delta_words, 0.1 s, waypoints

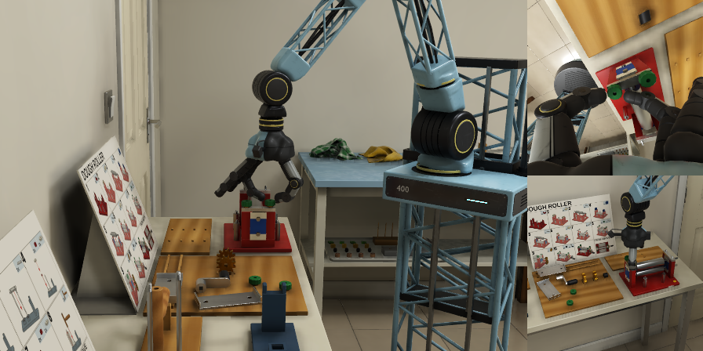R 23 411 1607, 0 100 0, -91 0 40, 26, tips 0 -26 158, 30 125 157, 0 24 160, -30 125 156. Base. Camera 1404, 0 21 98, 100 -2 0

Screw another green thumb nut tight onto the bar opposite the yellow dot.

R right 1 ccw 32 open 1t500500500i500501500m500500500r500500500 B499500500
